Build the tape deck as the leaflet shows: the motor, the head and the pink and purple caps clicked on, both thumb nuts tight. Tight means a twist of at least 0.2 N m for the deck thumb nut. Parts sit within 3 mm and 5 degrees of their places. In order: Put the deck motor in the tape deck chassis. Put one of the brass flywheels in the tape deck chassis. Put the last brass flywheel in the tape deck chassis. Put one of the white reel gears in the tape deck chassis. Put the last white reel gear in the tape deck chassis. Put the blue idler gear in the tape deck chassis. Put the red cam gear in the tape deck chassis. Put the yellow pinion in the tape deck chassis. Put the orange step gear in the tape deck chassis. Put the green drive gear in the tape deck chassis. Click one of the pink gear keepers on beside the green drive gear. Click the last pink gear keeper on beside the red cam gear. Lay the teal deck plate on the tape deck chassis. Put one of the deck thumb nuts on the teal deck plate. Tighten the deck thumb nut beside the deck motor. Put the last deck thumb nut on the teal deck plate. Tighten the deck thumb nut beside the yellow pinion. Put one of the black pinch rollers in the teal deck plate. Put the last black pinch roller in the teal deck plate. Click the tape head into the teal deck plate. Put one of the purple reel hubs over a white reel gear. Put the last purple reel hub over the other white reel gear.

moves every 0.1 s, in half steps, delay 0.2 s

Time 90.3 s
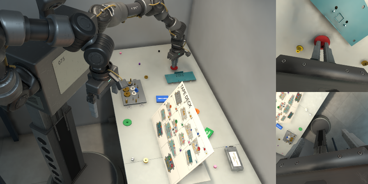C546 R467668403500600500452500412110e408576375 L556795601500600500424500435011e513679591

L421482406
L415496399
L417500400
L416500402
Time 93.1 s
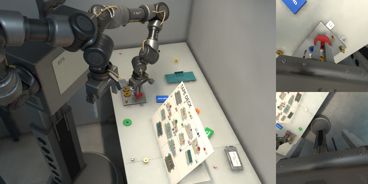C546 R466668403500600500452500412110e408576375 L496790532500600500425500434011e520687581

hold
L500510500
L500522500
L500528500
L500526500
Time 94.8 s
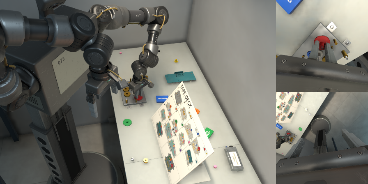C546 R466668403500600500452500412110e408576375 L496797532500600500425500434019e520691580

L500474500
L502448496
L507428477500502500500
L514424451500504500500e546472451
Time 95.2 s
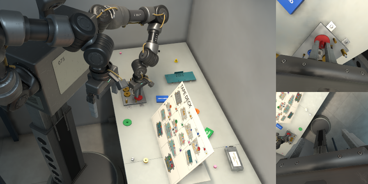C546 R467668403500600500452500412110e408576375 L496792532500600500425500434019e520688581

L525444421500508500500e567484408
L531468398500510500500
L526472386
L514460387502502501500
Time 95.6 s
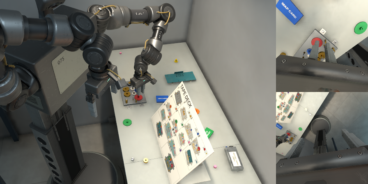C546 R466668403500600500452500412110e408576375 L500781520500600499422500437019e527684572

L501446392502498501500e551462347
L489438397500496500500e540438346
L486434400501494498500e527428347
L486434400501494498500e513416353
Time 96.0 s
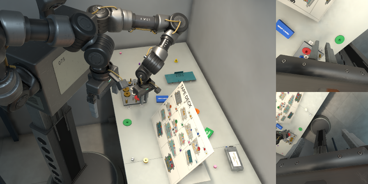C546 R467668403500600500452500412110e408576375 L502770495500600500422499438019e542678534

L486434400500494500500e499410369
L485434402499494502500
L481434402
L478434403500496500500
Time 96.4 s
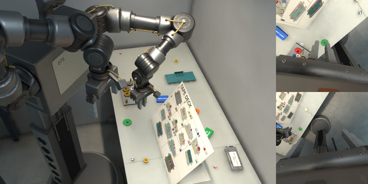C546 R466668402500600500452500412110e408577375 L499756473500600500424500434019e542660506

L472434402
L470436401
L467436402
L465438406e454446429
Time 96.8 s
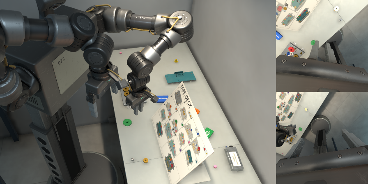C546 R466668403500600500452500412110e408577375 L493742453500600500426500433019e535648488

L466444417e452444437
L468454432500502500500e452438448
L476468453e464456465
L487482472e478476481
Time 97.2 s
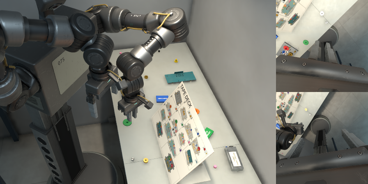C546 R466668402500600500452500412110e408576375 L487731437500600501425500433019e528639477

L495492487
hold
hold
hold
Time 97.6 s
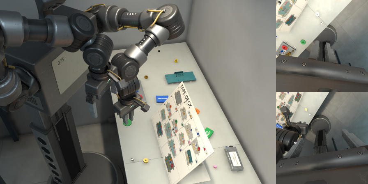C546 R466668403500600500452500412110e408576375 L484728431500600501425501434019e522632471

hold
B500500503
B500500508
B501500515
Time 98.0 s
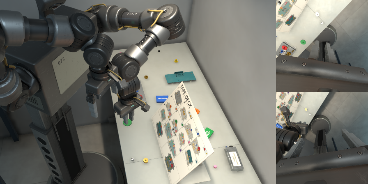C546 R466668403500600500452500412110e408576375 L484728432500600500425500434019e522632472

B501500522
L501500503 B500500529
R503500504 B500500534
B500500538
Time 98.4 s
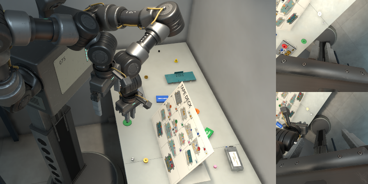C546 R470668406500600500456500410110e412576375 L486728435500600501428501430019e522632476

L499498502 B501500544
B501500549
B501500555
B500500559
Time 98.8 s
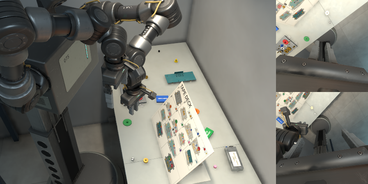C546 R479668416500600500469500405110e426576378 L491728448500600500439500421019e521632494

R501500503 L501500503 B500500564
B501500568
B501500572
L499500502 B501500576
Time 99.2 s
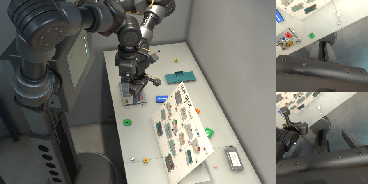C546 R488668431500600500487500401110e444577384 L494728465500600500454500411019e515632516

B501500578
B501500581
B501500584
R498498504 B501500584
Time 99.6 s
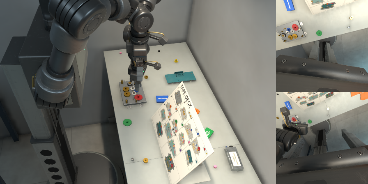C546 R496668452500600500510500401110e464576396 L494728486500600500476500403019e503632541

B501500587
B501500587
B501500588
B501499588
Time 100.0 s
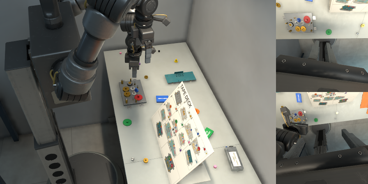C546 R499668477500600500535500406110e481576414 L488728509500600500501500400019e483632564

B501499588
B501499586
B501499586
B501499583
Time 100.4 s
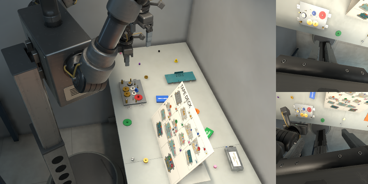C546 R495668502500600500558500419110e494576437 L477728530500600500527500404019e457632582

B501499582
B501499579
B501499576
B501499571
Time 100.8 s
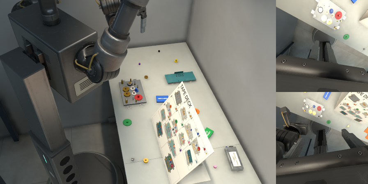C546 R486668523500600500576500435110e501576460 L461728547500600500549500413019e430632592

R501500498 B501499569
B501499565
B501499560
L501500498 B501499555
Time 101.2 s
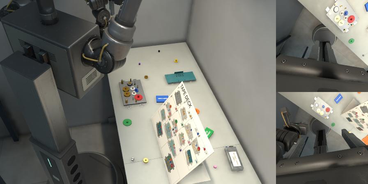C546 R476668538500600500586500450110e502576476 L447728556500600500564500423019e411632595

B501499550
B501499546
R501500498 B501499540
B501499534
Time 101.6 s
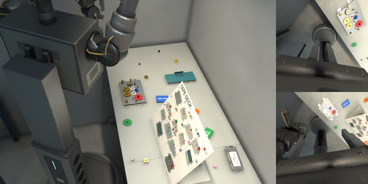C546 R465668549500600500593500464110e500576492 L434728562500600500576500435019e391632595

R501500498 B501499528
B501499522
L503500499 B501499516
R504500497 B501499510
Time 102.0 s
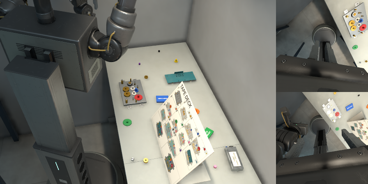C546 R457668554500600500597500474110e498576504 L424728565500600500582500443019e377632592

B501499505
B506499510
R500500500 B514499525
B522499546
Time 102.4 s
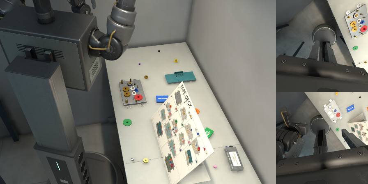C546 R456668555500600500597500476110e497577506 L423728565500600500583500444019e375632592

R497502512 L497502510498500499500 B529501565
R492502516 B534502578
L492502507 B538502584
B537502581
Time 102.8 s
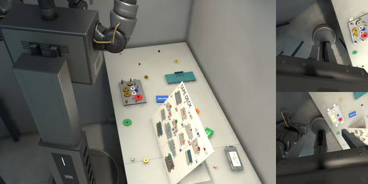C546 R447668573499600500599501489110e494577530 L413728579500600500590500456019e361632599

B534503578
B529502568
B522502551
B513501533
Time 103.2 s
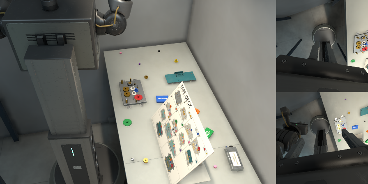C546 R428668595500600500600500509110e484577561 L394728593500600499597500474019e340633602

R505500494
R506498492 L504498495
hold
L506498496
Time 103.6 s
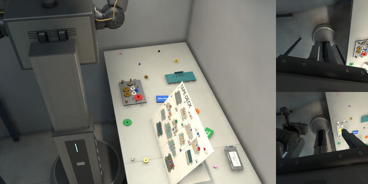C546 R422668599500600500599500515110e480577569 L388728596500600499598500480019e334633601

hold
hold
hold
hold
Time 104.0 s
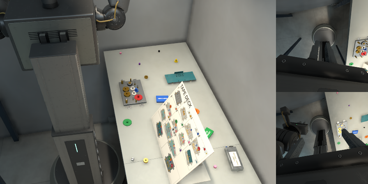C546 R423668599500600500599500514110e481577568 L390728595500600500598500480019e334633602

hold
hold
R521516503500508500460e522516524
R541536511500518500460e547534549
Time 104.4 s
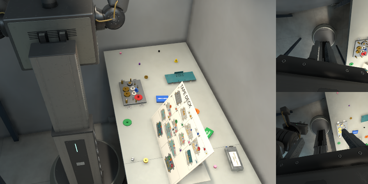C546 R423668599500600500599500514110e481577568 L389728595500600500598500480019e334633602

R564556520500528500460e574558573
R584568525500536500460e586576579
R593576523500540500460e587574559
R595578519500542500460e577562535
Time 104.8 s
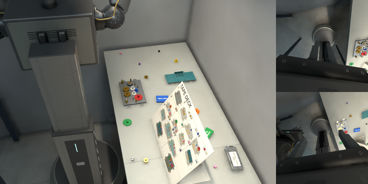C546 R435678602500600500600500496079e494588582 L389728596500600500598500480019e334633602

R592576516500542500460e575564525
R591576515501542498500e583578526
R590578516501542498500
R591582519501542498500e580588514
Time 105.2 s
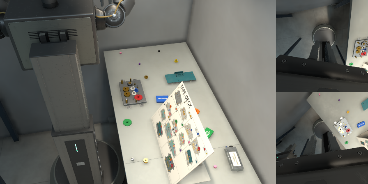C546 R455695605500600500594500466024e512603588 L389728595500600500598500480019e334633602

R593580518500542500500e581592501
R595580515500544500500
R594580512501544498500
R591578510501544498500
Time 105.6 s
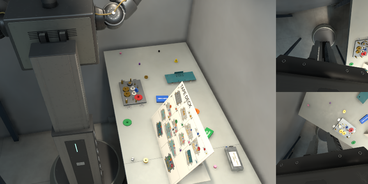C546 R472710609499600499581500442024e524617590 L389728596500600500598500480019e334633602

R590580512501544498500
R589580514503546499500
R591582515503548499500
R591582513500548500500e545578457
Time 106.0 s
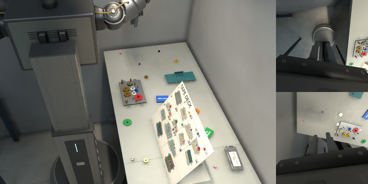C546 R494729611500600499555500416024e542638582 L389728595500600500598500480019e334633602

R591582513500550500500e538578458
R589580514503552499500e534572457
R591580515503556499500e524560463
R591580515501556498500e517548473
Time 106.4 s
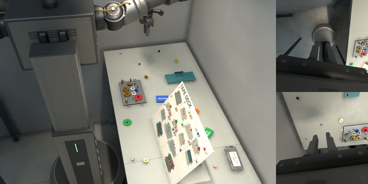C546 R513747614499600499521499402024e550654573 L390728595500600500598500480019e334633602

R590582516501558498500e510544480 Le500502500
R589582518503560499500
R589582518503562499500
R591584519503564499500
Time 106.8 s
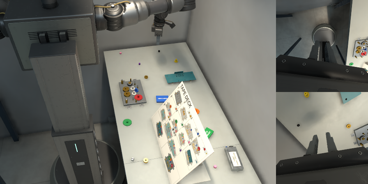C546 R530762616500600499485499401024e552662569 L390728595500600500598500480019e334633602

R588582520502564501500
R585580521502562501500
R577572519503556499500
R565562518503548499500
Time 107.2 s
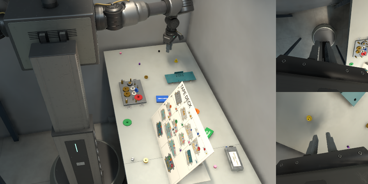C546 R551782619500600498438499422024e550670574 L390728595500600500598500480019e334633602

R545544513503534499500
R524526509504520500500
R508510506503510499500
hold
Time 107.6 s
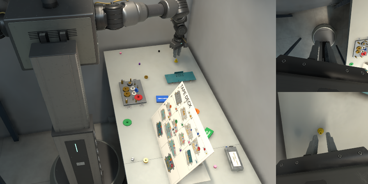C546 R562792621500600500419500441024e546678579 L390728596500600500598500480019e334633602

hold
R499500502
hold
R499504502
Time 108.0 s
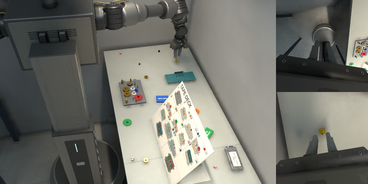C546 R562792621500600500418500442024e546678579 L389728595500600500598500480019e334633602

R499522502
R496542503
R496542503
R498530504
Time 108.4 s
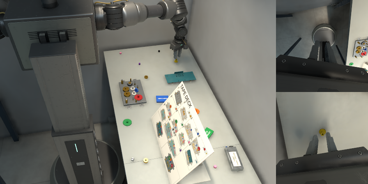C546 R562795621500600500418500442024e545680580 L390728595500600500598500480019e334633602

R499514502502500501500
hold
hold
R498498499500500500476
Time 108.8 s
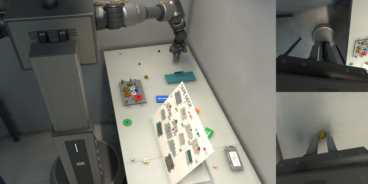C546 R562801622500600500419500442024e542685582 L390728596500600500598500480019e334633602

hold
R500500500
hold
hold
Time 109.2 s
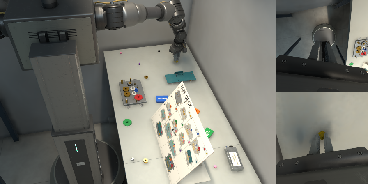C546 R562801622500600500419500442011e542685582 L389728595500600500598500480019e334633602

hold
R500474500
R493448501
R464432501
R429436499
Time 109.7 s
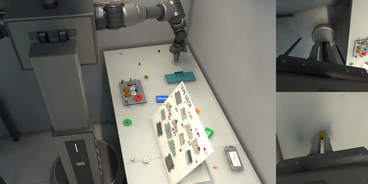C546 R562797622500600500419500442010e544681580 L390728596500600500598500480019e334633602

R400458501
R382482501
R372494503
R370496502
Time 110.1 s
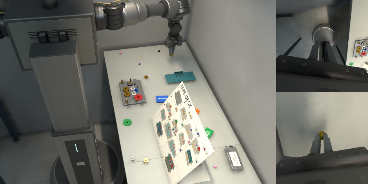C546 R549787622500600501419500442010e548674577 L390728595500600500598500480019e334633602

R375496502499498502500
R375496502
R373496501
R374496499e452510559
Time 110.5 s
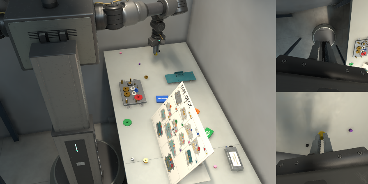C546 R519786623500600500419500441010e543676585 L390728596500600500598500480019e334633602

R373496501
R375496502
R373496501
R377496501
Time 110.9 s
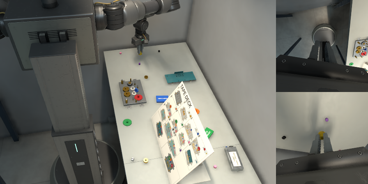C546 R496785623500600500419500441010e535678594 L390728595500600500598500480019e334633602

R386496501500498500500
R401496499e425506550
R431496500e443502535
R460498501
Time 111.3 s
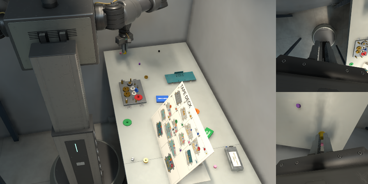C546 R470784623500600500419500441010e519682607 L389728595500600500598500480019e334633602

R482500500
hold
hold
hold
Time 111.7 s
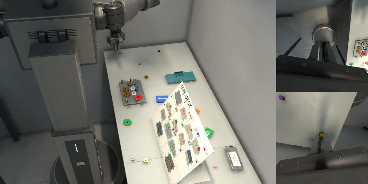C546 R460784623500600500420500441010e511682612 L389728595500600500598500480019e334633602

hold
B496500493
B489500481
B480501469
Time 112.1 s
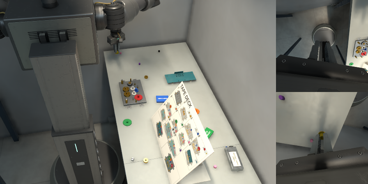C546 R460784623500600500419500441010e512682610 L390728595500600500598500480019e335633602

L509496491 B472501460
R507496490 B466501452
B461501444
B457502435
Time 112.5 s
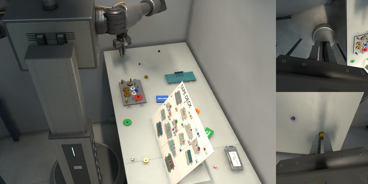C546 R475784607500600500413499451010e526682584 L402728588500600499595500468019e350633599

B454502429
R501500498 B453502426
L501500498 B453502426
B455502427
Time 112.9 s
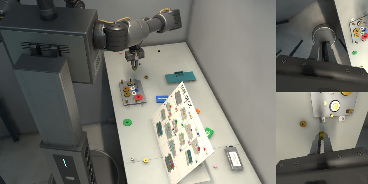C546 R492784576500600500406500467010e538682550 L417728571500600500588500452019e366633593

B459502432
B465501442
B471501452
R496500509 B478501463
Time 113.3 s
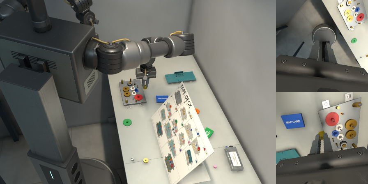C546 R508784531499600501401500490010e545682492 L433728543500600500574500433019e390633576

B486500476
R499500506498500499500 B494500489
R499502506 L497500505
hold
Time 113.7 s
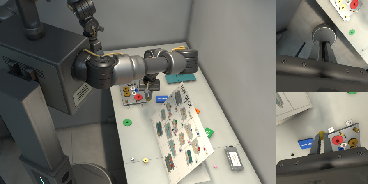C546 R510784514500600501400500499010e544682475 L437728532500600500568500426019e396633570

hold
L501500498
hold
hold
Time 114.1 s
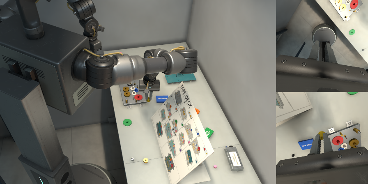C546 R510784515500600500400500499010e544682476 L437728534500600500568500426019e396633571

hold
hold
R481502513
R459502525
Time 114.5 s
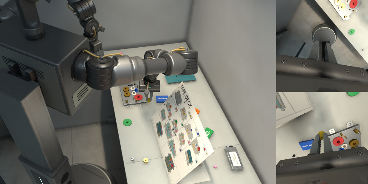C546 R510784514500600500400500499010e544682475 L437728533500600500567500426019e396633571

R437504539500498500500
R424506548
R424506548500498500500
R436504540
